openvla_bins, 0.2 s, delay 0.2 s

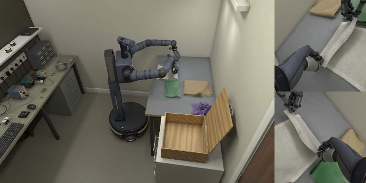R 406 -224 2345, -25 68 69, 94 2 33, 0, tips 15 47 123, 21 62 125, 4 61 125, -13 56 122, -28 58 109. L 457 -378 2518, -25 68 69, -79 -56 26, 0, tips 16 -52 119, 22 -55 126, 4 -54 126, -13 -47 122, -27 -49 110. Base. Camera 1517, -7 -74 -67

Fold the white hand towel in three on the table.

144 125 121 125 141 114 0 128 128 128 128 128 128 128 128 128 128 128 128 128 128 128 142 125 122 125 141 114 0 128 128 128 128 128 128 128 128 128 128 128 128 128 128 128 128 128 128
